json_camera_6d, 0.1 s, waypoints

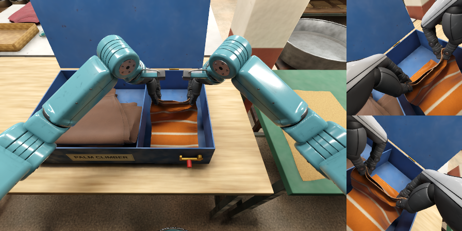R 60 -53 562, -17 73 66, -12 -68 72, 0, tips 15 37 125, 22 49 125, 5 49 125. L -55 -54 563, 17 73 66, -13 68 -72, 0, tips 15 -37 125, 22 -48 125, 4 -46 125. Base. Head 0 52. Camera 547, 0 -61 -79
{"right": {"position": [0.060, -0.053, 0.562], "rotation": [-0.978, -0.046, -0.201, -0.116, -0.682, 0.722], "gripper": 0.000, "thumb": [0.015, 0.037, 0.125], "index": [0.022, 0.049, 0.125], "middle": [0.005, 0.049, 0.125]}, "left": {"position": [-0.055, -0.054, 0.563], "rotation": [0.977, -0.035, -0.211, -0.131, 0.682, -0.719], "gripper": 0.000, "thumb": [0.015, -0.037, 0.125], "index": [0.022, -0.048, 0.125], "middle": [0.004, -0.046, 0.125]}, "base": [0.000, 0.000, 0.000], "head": [0.000, 0.909]}

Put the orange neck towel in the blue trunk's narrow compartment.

{"right": {"position": [0.060, -0.049, 0.591], "rotation": [-0.980, -0.040, -0.196, -0.128, -0.626, 0.769], "gripper": 0.000, "thumb": [0.021, 0.080, 0.100], "index": [0.018, 0.020, 0.108], "middle": [0.005, 0.034, 0.116]}, "left": {"position": [-0.055, -0.050, 0.592], "rotation": [0.979, -0.027, -0.202, -0.136, 0.648, -0.750], "gripper": 0.000, "thumb": [0.022, -0.080, 0.100], "index": [0.017, -0.021, 0.109], "middle": [0.006, -0.032, 0.116]}, "base": [0.000, 0.000, 0.000], "head": [0.000, 0.904]}
